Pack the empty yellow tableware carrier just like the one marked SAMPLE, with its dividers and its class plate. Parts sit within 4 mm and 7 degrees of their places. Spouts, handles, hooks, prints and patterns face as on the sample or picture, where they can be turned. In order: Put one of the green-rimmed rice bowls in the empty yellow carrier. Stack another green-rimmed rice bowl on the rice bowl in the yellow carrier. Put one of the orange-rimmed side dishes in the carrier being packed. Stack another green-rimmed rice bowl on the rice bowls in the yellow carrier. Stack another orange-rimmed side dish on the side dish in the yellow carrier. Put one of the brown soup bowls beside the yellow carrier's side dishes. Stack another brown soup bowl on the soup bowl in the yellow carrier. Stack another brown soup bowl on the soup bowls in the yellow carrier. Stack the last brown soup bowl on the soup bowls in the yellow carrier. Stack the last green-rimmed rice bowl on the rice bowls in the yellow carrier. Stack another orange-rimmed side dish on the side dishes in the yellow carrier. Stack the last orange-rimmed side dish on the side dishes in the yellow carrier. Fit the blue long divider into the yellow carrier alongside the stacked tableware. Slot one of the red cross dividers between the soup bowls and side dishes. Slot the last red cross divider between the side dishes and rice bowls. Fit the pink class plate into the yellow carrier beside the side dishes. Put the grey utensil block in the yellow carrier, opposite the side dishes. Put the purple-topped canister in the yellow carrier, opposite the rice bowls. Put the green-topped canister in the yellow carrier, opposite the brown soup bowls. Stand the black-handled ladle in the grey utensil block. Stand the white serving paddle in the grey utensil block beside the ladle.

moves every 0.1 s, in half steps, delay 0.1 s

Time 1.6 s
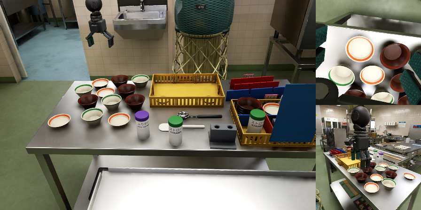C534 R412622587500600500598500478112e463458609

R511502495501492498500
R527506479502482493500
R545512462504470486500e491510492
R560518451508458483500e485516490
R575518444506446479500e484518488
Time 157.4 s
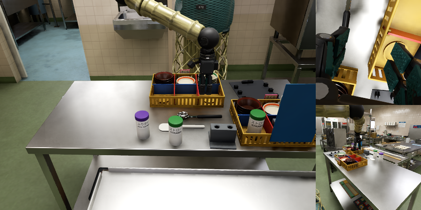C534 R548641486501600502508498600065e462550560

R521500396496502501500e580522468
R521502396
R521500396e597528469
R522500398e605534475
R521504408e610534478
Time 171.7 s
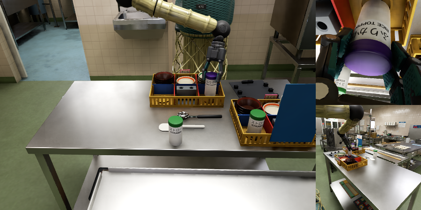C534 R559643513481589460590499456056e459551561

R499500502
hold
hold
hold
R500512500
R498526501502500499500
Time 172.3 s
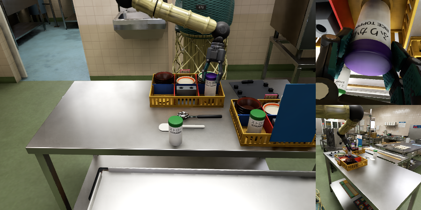C534 R559643514481590460590499456056e459551561

R498526501
R500518500
R502516499
R502516499500500500518e501516498
R501510502
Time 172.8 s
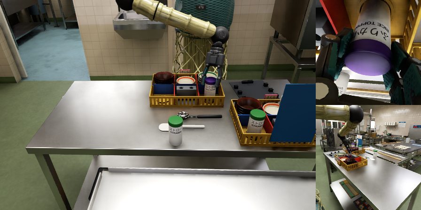C534 R558649513481590460590499456056e459554561

hold
hold
hold
hold
R504476505
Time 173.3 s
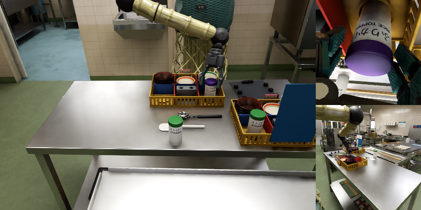C534 R558650514481590460590499456074e459556561

R505450511
R509434516e495464504
R505430511498500501500e493462506
R487444483500496500500e483466511
R464464450500490500503e468476518
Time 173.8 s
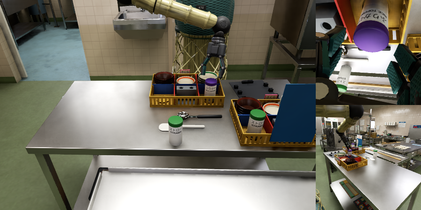C534 R559636516481589459590499456074e458548562

R450482429502488499500e464488519
R444498423502488499500e466500518
R444502418500488500500e468500518
R444502418500486500500e472502517
R445498420500486500500e477506513
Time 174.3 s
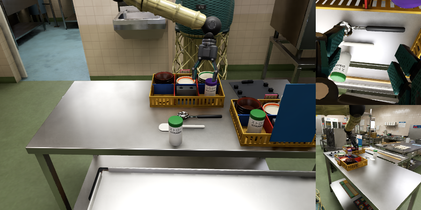C534 R545633495486590459594500467077e449545566

R443500421498488501500e477506513
R445500420498488501500e486504508
R445502420498488501500e486510508
R445500420498488499500e491508505
R443502421499486498500e494514502
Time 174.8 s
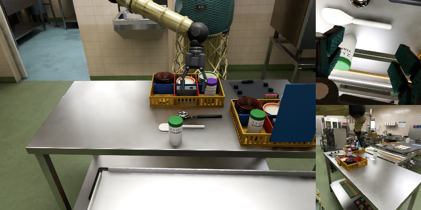C534 R530633473491590458598500479077e445547569

R443502421500486500500e498514501
R445502420498488501500e503518497
R449506421498488501500e510520493
R453510426498488501500e516520489
R466520443498492501500e513526488
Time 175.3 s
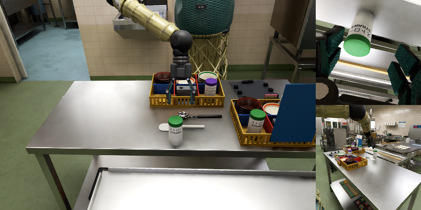C534 R514634451497590457600499491077e445551569

R480524462498496501500
R494518481
hold
hold
hold
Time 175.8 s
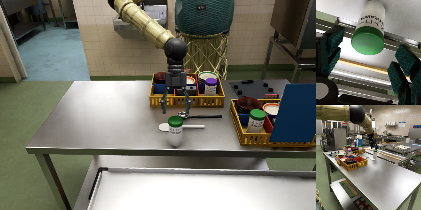C534 R510638444498590456600500494077e448555567

R499524490
R498546478
R499552475e525536486
R500544479e522532489
R500536485e515526495
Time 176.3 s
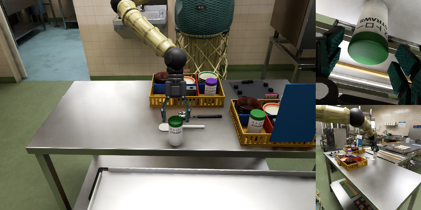C534 R510648439498590457600500494077e453562564

R499524490
R500512494
hold
hold
R501498502498500501476
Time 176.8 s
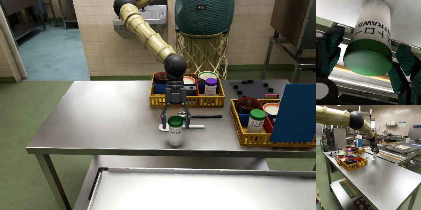C534 R510652437498590456600500494077e455564563

hold
R502500499500500500500
hold
R502500499500500500495
R500500500
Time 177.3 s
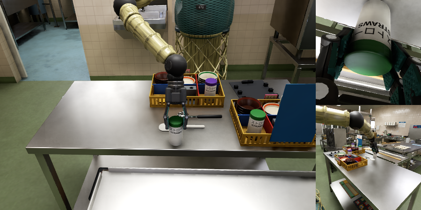C534 R510652437497590456600500494056e455564563

hold
hold
R501474502
R501446504
R500422521e471454515
R496416543500500500500
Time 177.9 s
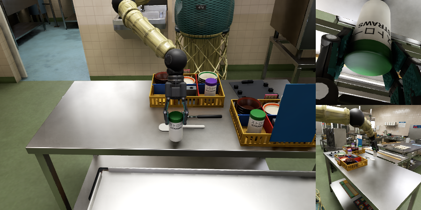C534 R510644438497590456600500494056e454560564

R490424564500502500500e437448540
R487442581e432456545
R486464594502502499500e429468550
R487482602502502499500e431472554
R486494606502504499500e433482555
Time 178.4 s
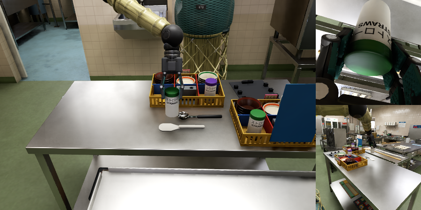C534 R507628462497589455600500492056e433546577

R486500606e439488554
R485502605502502499500e443486554
R485502605502502499500e444492556
R486500606502502499500e446496558
R486502606502504499500e452494556
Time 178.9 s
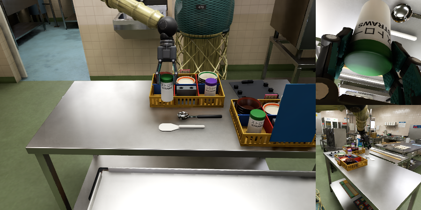C534 R502627491496589455599500490056e417543593

R486506606e453500558
R485512603e456504557
R488538587502502499500e465520544
R491560569e479534527
R495566539501502502500
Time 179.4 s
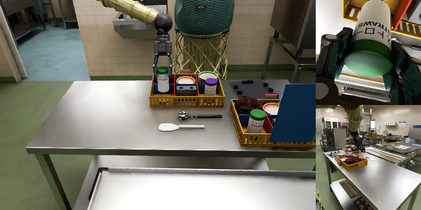C534 R499633514495589455599499488056e408545604

R498556515
R501530504
hold
hold
R502514499
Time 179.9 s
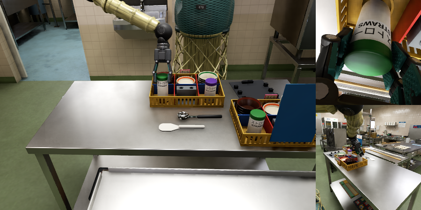C534 R498643517494589455599500487056e407550605

R501528498502500499500
R499526498
R500518500
R501516504
R502516501500498500518
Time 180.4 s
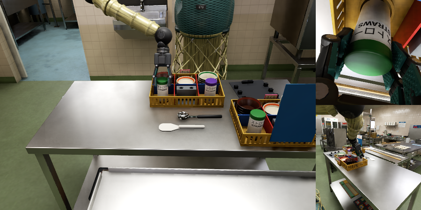C534 R498648517494590456599500487056e408552604

R502510499e500512500
hold
hold
hold
hold
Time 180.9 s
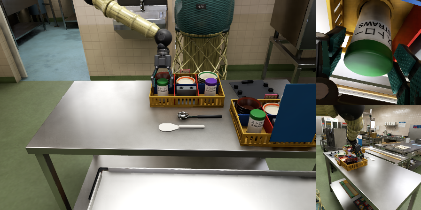C534 R498650517495590456599500488074e408554604

R502474506
R502448514
R503428518
R505426517499502498492e491470519
R513440500503508491500
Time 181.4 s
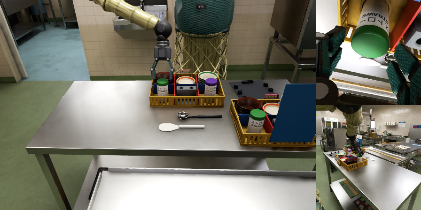C534 R498638520495589455599500488074e406549607

R518464484507518481485
R521482473509522474500
R522496470509524474493
R524498470509524474500
R523500472509524474494
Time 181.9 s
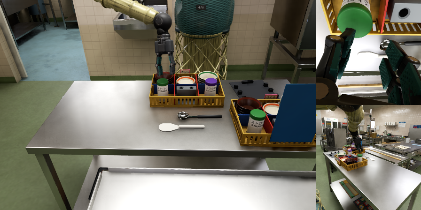C534 R504631515505592462593482469050e406547606

R522500470509524474500e503522491
R521500471509524474497e505526490
R522500470509524474500e507524489
R522500470512522476500
R522498468512522476500
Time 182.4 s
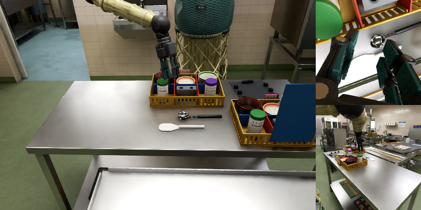C534 R510632506521593469575464444040e409554602

R522498470514524477500
R523500472514524477500
R522500470514524477500
R521500471517522478500
R521500471519522480500e517526480
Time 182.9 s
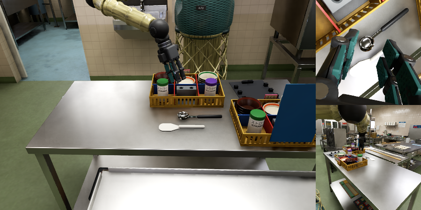C534 R516631499534591476554460426040e412557597

R522506470519522480500
R522512470519522480500
R522520470520522482500
R522526470522522481500
R522536470522522483500e528542475
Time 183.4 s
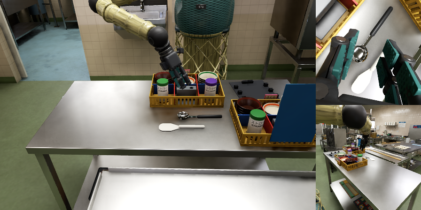C534 R522635490547587485530468410040e418563591

R522540470522522483500
R523544472524522482500
R522548470524520482500
R524554470523520485500e537550477
R527556473521520485500e537554478
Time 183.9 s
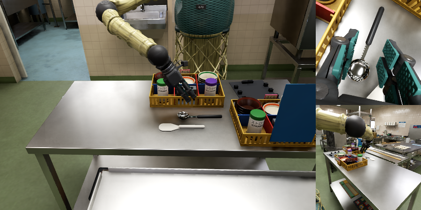C534 R528649481560580495504490401040e429578583

R529550479516516489500e534542482
R527540486510510493500e528532488
R517524495
hold
hold
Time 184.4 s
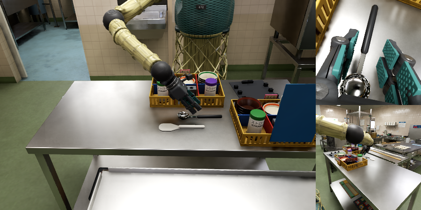C534 R534658478564577497496500400040e436585579

hold
hold
R519522501
R534542500
R535544500
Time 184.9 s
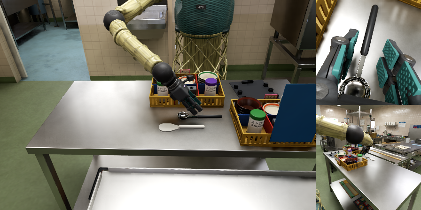C534 R536661478564577497496499400040e436586579

R528532496500502500500
R520522498e515518495
R513516502
R509508502
R504502499
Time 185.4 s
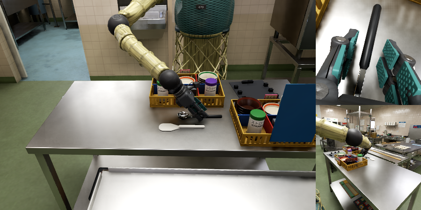C534 R542668478564577497495500400040e442591577

R502500499500500500460
hold
hold
hold
hold
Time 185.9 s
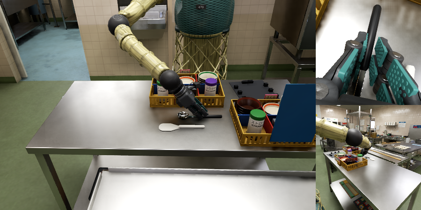C534 R542668478564577497496500400014e442591576

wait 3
R502474499
R502446501496500501500
R498424509487494506500e471450507
R497414520480488510500e462444513
R495414525475486514500e459436516
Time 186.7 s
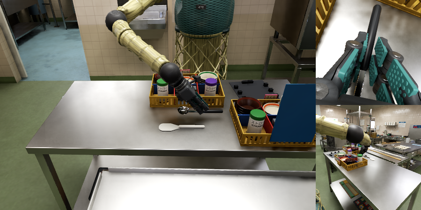C534 R543658478563578494497495400014e438584577

R495420526473484514500e461436518
R497422526473482514500e466438518
R497424526471482515500e470438517
R497430526471484515500e472444519
R498436528474484516500e476446518
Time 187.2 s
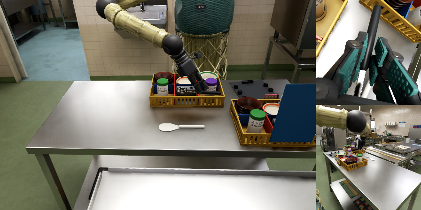C534 R541634486553582479516466407014e427564583

R497442526474484516500e475450516
R497452526474484516500e478458519
R497462526474482518500e486458515
R497474526475482520500e486468515
R497484524475484520500
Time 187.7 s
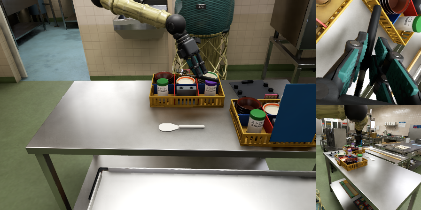C534 R540621493543583465537448423014e422552587

R497492524475484522500
R498500528478484523500
R497500526478484523500
R495500526478484523500
R495500526480484525500e495488506
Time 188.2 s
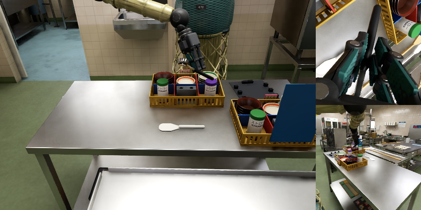C534 R539619500532581452559443443014e420546590

R497498526481484527500e502490499
R497500526481484528500
R497502526481486528500
R498504528483486528500
R495504526484486530500
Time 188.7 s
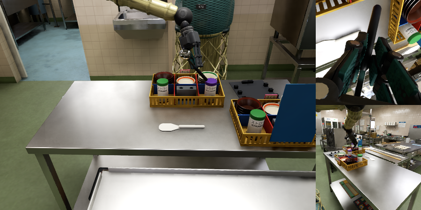C534 R538620508520578440580452464014e421542589

R495504526486486529500
R498504528486486531500
R498506528486488531500
R497506526486488531500
R497510526487488533500
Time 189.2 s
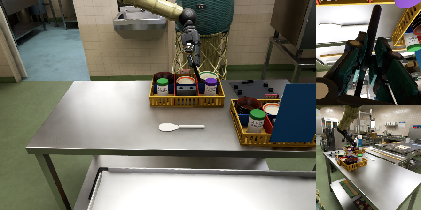C534 R537621515508573432593471480014e424538587

R497514526486488531500
R497520526488488529500
R497530520490490524500
R500534513494494516500
R500524506
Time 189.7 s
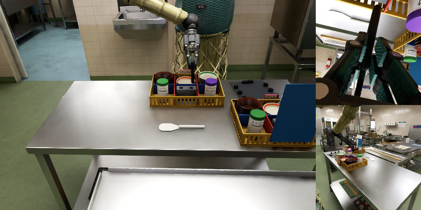C534 R536627522497564423600498493014e432536580

hold
R500500500500500500500
hold
R500502500
R500510500
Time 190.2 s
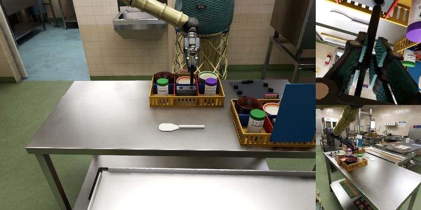C534 R536629522496564423600499494014e432537580

R500516500e501518498
R500522500e501524498
R500526500
R500536500
R500546500
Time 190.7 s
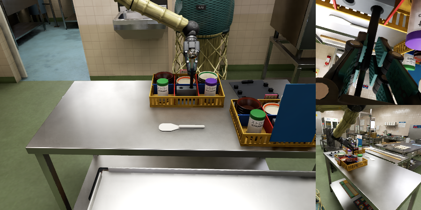C534 R535634522496564423600499494014e432541579

R502552501
R502550499
R501540502
R501526502500500500515
R500512500
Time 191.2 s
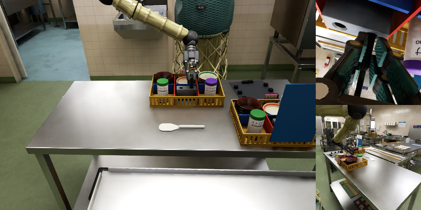C534 R535647522496564423600499494014e434550576

hold
hold
hold
hold
hold
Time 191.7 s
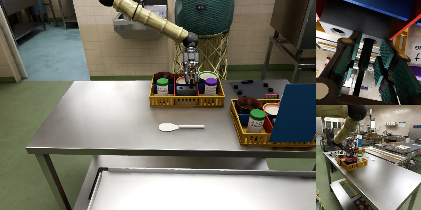C534 R535648522496564423600499494029e434551576

hold
R503480524
R504458549
R505436559
R505422553500500500506
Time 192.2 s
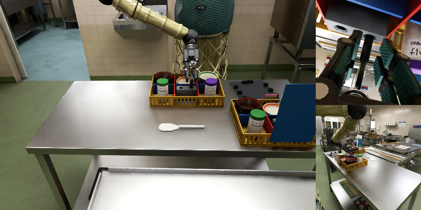C534 R536644527496564423600499494030e433549577

R503408530
R500400508500502500509
R497400490503504495500e478434532
R494408479507506488500e468446541
R488436468511510480500
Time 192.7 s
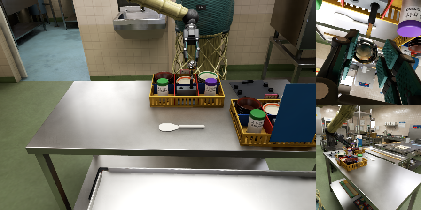C534 R536619533496564423600497493039e428532584

R484464461515514473500
R482482455516516470500
R483492457514514471500
R484498459514514471500
R483498457514514471500
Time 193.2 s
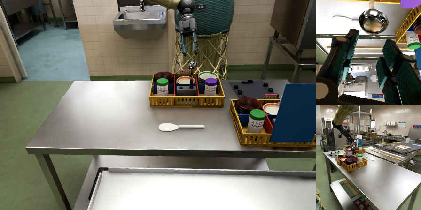C534 R532609523504574433595476479039e419529593

R483498457514514471500
R484500459514516471500e478526519
R486500458514516471500e480526516
R483502457514514471500e487524512
R483500457515514473500e488520510
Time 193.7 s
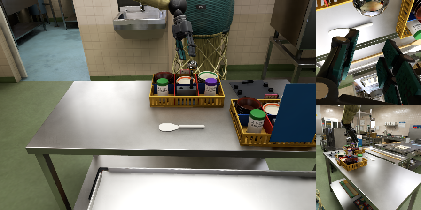C534 R527609511517580443580455460039e414535599

R483500457517516472500e492520507
R483498457517516472500e495518504
R484500459517516474500e496518501
R483500457518516476500e501518496
R485500456520516477500e505516490
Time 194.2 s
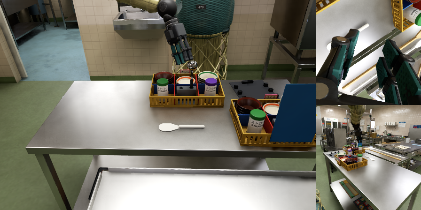C534 R522609499530583453559445441039e412540600

R485500456523518479500e510516485
R483500457523518481500e510520485
R484500459524516482500
R484500459526516482500
R484500459526518484500
